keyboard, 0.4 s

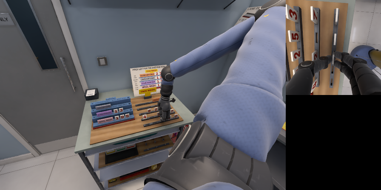R 147 603 598, 0 100 1, 30 1 -95, 2, tips 0 -13 177, 15 11 178, -15 11 178. Base. Head -51 33. Camera 1515, 0 55 83, 100 0 0

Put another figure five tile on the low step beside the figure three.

> a1 r4 x2 thumb 0 5 -2 index 0 -4 -1 middle 0 -3 -2
